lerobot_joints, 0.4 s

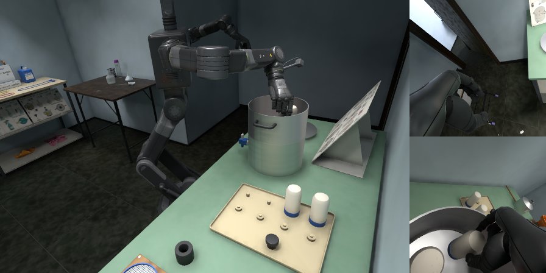R joints 99 65 -106 109 61 -104 127, 422 -422 246, 1 0 -100, 9 -100 0, 27, tips 15 18 124, 15 74 126, 7 45 62, -10 43 56, -22 42 51. L joints 67 83 -50 130 72 -78 47, 384 331 339, 0 0 -100, -100 0 0, 26, tips 15 -26 124, 24 -67 125, 6 -67 125, -10 -41 66, -21 -39 60. Torso joints 366. Base. Camera 144 -1261 641, -3 88 -48, 100 -1 -8
{"right_j1.pos": 99.1, "right_j2.pos": 65.1, "right_j3.pos": -105.7, "right_j4.pos": 109.4, "right_j5.pos": 61.5, "right_j6.pos": -104.3, "right_j7.pos": 127.1, "right_grip.pos": 28, "right_thumb_x.pos": 14.5, "right_thumb_y.pos": 17.5, "right_thumb_z.pos": 124.4, "right_index_x.pos": 15.3, "right_index_y.pos": 74.2, "right_index_z.pos": 125.6, "right_middle_x.pos": 6.6, "right_middle_y.pos": 45.4, "right_middle_z.pos": 62.4, "right_ring_x.pos": -9.9, "right_ring_y.pos": 43.2, "right_ring_z.pos": 55.7, "right_little_x.pos": -21.7, "right_little_y.pos": 41.5, "right_little_z.pos": 51.2, "left_j1.pos": 66.9, "left_j2.pos": 83.2, "left_j3.pos": -50.4, "left_j4.pos": 130.2, "left_j5.pos": 71.9, "left_j6.pos": -78.4, "left_j7.pos": 46.6, "left_grip.pos": 27, "left_thumb_x.pos": 14.6, "left_thumb_y.pos": -26.3, "left_thumb_z.pos": 124.4, "left_index_x.pos": 23.7, "left_index_y.pos": -67.2, "left_index_z.pos": 125.2, "left_middle_x.pos": 6.5, "left_middle_y.pos": -67.2, "left_middle_z.pos": 125.3, "left_ring_x.pos": -9.6, "left_ring_y.pos": -40.7, "left_ring_z.pos": 65.8, "left_little_x.pos": -20.9, "left_little_y.pos": -38.9, "left_little_z.pos": 59.8, "t1.pos": 365.6, "forward.pos": 0.0, "left.pos": 0.0, "turn_left.pos": 0.0}

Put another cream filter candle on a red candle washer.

{"right_j1.pos": 103.8, "right_j2.pos": 53.0, "right_j3.pos": -114.8, "right_j4.pos": 88.9, "right_j5.pos": 87.4, "right_j6.pos": -112.0, "right_j7.pos": 161.9, "right_grip.pos": 13, "right_thumb_x.pos": 16.1, "right_thumb_y.pos": 21.9, "right_thumb_z.pos": 124.0, "right_index_x.pos": 15.7, "right_index_y.pos": 69.7, "right_index_z.pos": 125.0, "right_middle_x.pos": 6.6, "right_middle_y.pos": 44.5, "right_middle_z.pos": 62.9, "right_ring_x.pos": -10.1, "right_ring_y.pos": 43.1, "right_ring_z.pos": 55.6, "right_little_x.pos": -21.1, "right_little_y.pos": 40.6, "right_little_z.pos": 52.1, "left_j1.pos": 66.9, "left_j2.pos": 83.2, "left_j3.pos": -50.3, "left_j4.pos": 130.1, "left_j5.pos": 72.0, "left_j6.pos": -78.4, "left_j7.pos": 46.6, "left_grip.pos": 27, "left_thumb_x.pos": 14.7, "left_thumb_y.pos": -26.1, "left_thumb_z.pos": 124.4, "left_index_x.pos": 24.1, "left_index_y.pos": -68.0, "left_index_z.pos": 124.9, "left_middle_x.pos": 6.5, "left_middle_y.pos": -67.3, "left_middle_z.pos": 125.3, "left_ring_x.pos": -9.7, "left_ring_y.pos": -40.8, "left_ring_z.pos": 65.8, "left_little_x.pos": -21.1, "left_little_y.pos": -39.3, "left_little_z.pos": 59.4, "t1.pos": 365.9, "forward.pos": 0.1, "left.pos": 0.1, "turn_left.pos": 0.0}
